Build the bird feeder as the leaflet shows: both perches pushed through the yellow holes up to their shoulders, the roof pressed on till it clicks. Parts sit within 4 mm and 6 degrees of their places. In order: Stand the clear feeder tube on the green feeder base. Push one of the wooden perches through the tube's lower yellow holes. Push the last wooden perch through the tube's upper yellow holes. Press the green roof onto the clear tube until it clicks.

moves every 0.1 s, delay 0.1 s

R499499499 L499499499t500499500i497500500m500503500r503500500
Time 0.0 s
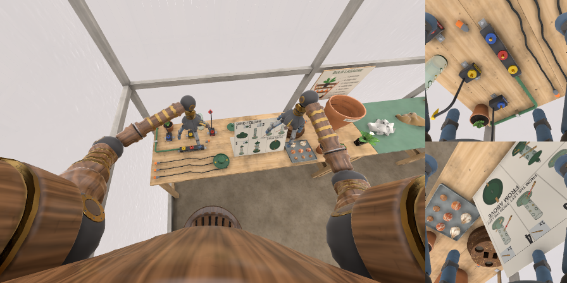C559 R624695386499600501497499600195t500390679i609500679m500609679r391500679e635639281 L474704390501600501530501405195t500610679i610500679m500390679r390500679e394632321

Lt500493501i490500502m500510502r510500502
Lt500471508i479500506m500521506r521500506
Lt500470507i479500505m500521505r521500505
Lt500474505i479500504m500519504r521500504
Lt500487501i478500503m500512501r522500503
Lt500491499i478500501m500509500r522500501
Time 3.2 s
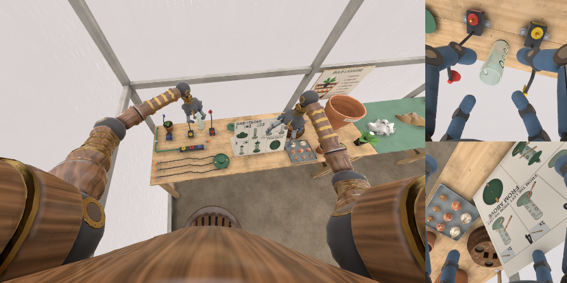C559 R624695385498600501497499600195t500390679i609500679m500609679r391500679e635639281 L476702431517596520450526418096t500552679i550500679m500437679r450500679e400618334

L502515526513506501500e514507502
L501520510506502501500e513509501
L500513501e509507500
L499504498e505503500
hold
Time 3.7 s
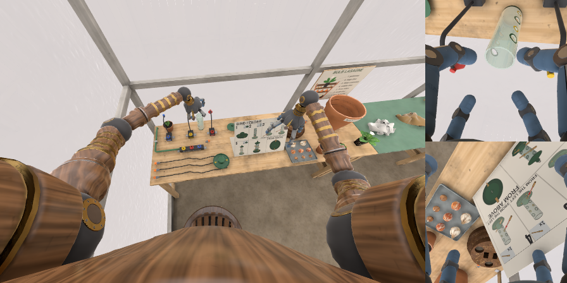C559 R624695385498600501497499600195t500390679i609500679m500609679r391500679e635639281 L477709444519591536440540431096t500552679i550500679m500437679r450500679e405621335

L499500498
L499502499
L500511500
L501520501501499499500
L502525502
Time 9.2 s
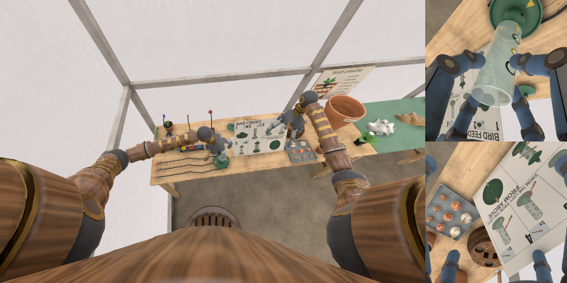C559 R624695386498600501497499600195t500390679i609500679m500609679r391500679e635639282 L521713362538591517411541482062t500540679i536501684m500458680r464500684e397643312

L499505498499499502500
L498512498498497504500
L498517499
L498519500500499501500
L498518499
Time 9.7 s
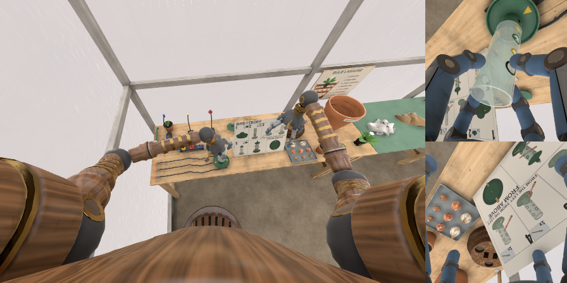C559 R624695386498600501497499600195t500390679i609500679m500609679r391500679e635639282 L521717362535593516410537479062t500540679i536501684m500458680r464500684e400644312

L499516498
L499513499
L499510499
hold
L499501499
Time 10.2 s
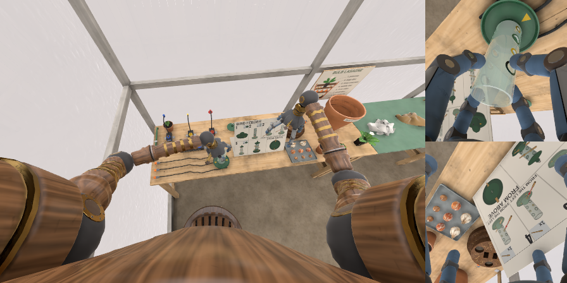C559 R624695386498600501497499600195t500390679i609500679m500609679r391500679e635639282 L521726362534593516410537479062t500540679i536501684m500458680r464500684e402647310

hold
hold
R494500496500505502500t500503500i498500500m500498500r502500500 Lt500497500i500499494m501506499r500500494
R489502492501510505500t500508500i492500500m500492500r508500500 L499499499t500502500i507499493m501501499r493500493
R485504489501515507500t500512500i488500500m500488500r512500500 L499496499t500509500i514498492m501494499r486500492
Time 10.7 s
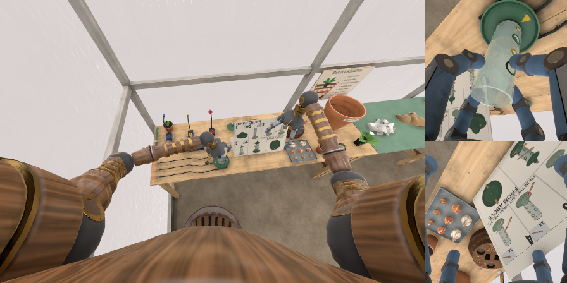C559 R623696385496600501502499600195t500392679i608500679m500608679r392500679e634640281 L521727362534593516410537479060t500539679i537501682m500460679r463500682e402647310

R481505486501519509500t500510500i489500500m500489500r511500500 L499491498t500516500i520499494m500487499r480500494
R478505485502521510500t500508500i489500500m500489500r511500500 L499483498t500513500i514500500r486500500
R476506484502522510500t500505500i489500500m500489500r511500500 L498474500t500506499i506500502m500493500r494500502
R473507483502522509500t500505500i489500500m500489500r511500500e474526477 L496467504500497500500t500500499i500500503r500500503
R470507483503523508500t500506500i496500500m500496500r504500500e468528474 L493465509501492500500t500498500i498500502r502500502
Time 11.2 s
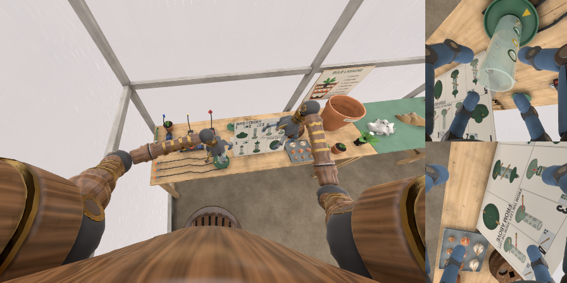C559 R611699378481598510540499592164t500406679i590500679m500590679r410500679e624653271 L520718363534593517410537478086t500554679i554500677m500448679r446500677e400645311

R466507482503523506500t500507500i496500500m500496500r504500500e458530473 L487470516501483500500
R462507481503523504500t500500501i494500500m500494500r506500500e456528472 L481476523501476500500
R457506482504521499500t500512501i475500499m500475499r526500499e463521472 L479482523501475498500
R454505483504518495500t500501500i500500499m500500499r500500499e464517475 L479485520501476496500
R455503483503510489500t500502499i506500500m500505500r494500500e464513482 L478486518501475495500
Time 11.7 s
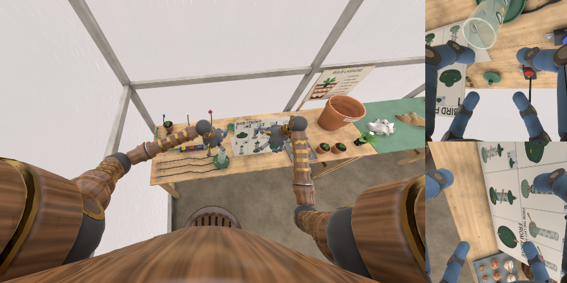C559 R591703370483595526575496566138t500416680i574500679m500574679r427500679e601669254 L512704374527592529425539447085t500552679i553500679m500448679r447500679e399646309

R461502484502500482500t500497499i513500500m500513500e476507490 L476486517502474493500
R473501486502492479500r494500500 L475487515502473492500
R487501487501486479500 L475488514502473491500e503517474
R493499486501483481500 L471488509502474490500e505518474
R495496501500505506500 L493497499501499499500 B500501499
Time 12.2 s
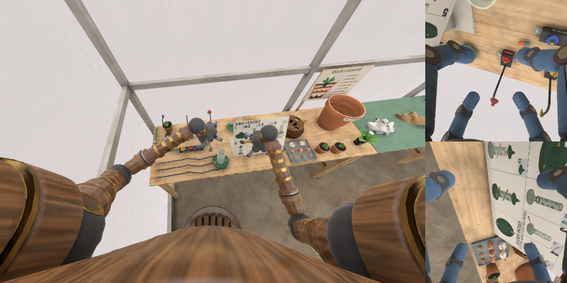C559 R576704363512594531563468571150t500415679i584500679m500584679r415500679e593671246 L502698381523589540453546425085t500552679i553500679m500448679r447500679e397654297

L492498501
L493499500500500500500
hold
hold
L498498499
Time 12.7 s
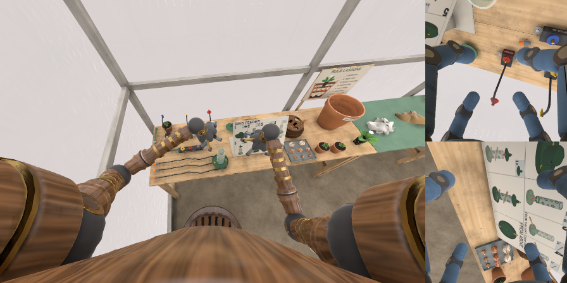C559 R575704364506595530571475566150t500415679i584500679m500585679r415500679e589672247 L501698381523589540454546424085t500552679i553500679m500448679r447500679e396654297

L501496499
L503495499
L503496501
L502498502
L496501504499497499500 B500500500
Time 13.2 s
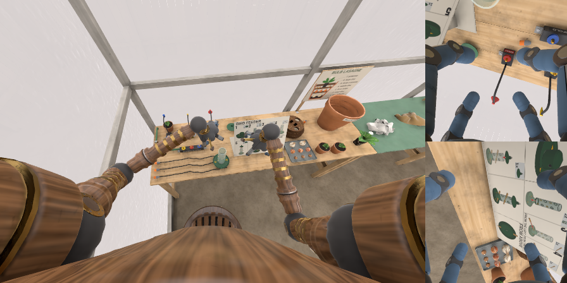C559 R577704366506595530571474566150t500415679i584500679m500585679r415500679e591672249 L505697383524589540454546424085t500552679i553500679m500448679r447500679e401654301

L489498512498490497500
L482494520497483495500
L476490525497478493500
L476489527496476493500
L476490529496475493500e510498509
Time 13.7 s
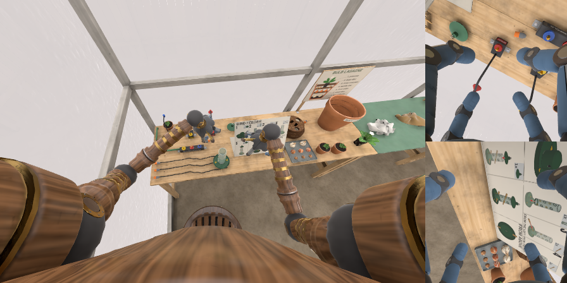C559 R578704365506595530571474566150t500415679i584500679m500585679r415500679e592672247 L497694392520589541481545412085t500552679i553500679m500448679r447500679e405656299

L478491530496475493500e508496511
L477491531496475493500e508496513
L477491530497475493500e508494514
L476490529497475493500e507492516
L476490529497476493500
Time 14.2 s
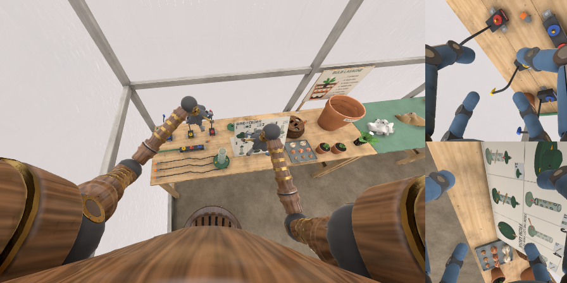C559 R578704365506595530571475566150t500415679i584500679m500585679r415500679e592672247 L484690410512591540530535412085t500552679i553500679m500448679r447500679e409654304

L476490530496476493500
L477490529496476494500
L480491526497478494500
L484493521498483495500
L491496510499491498500
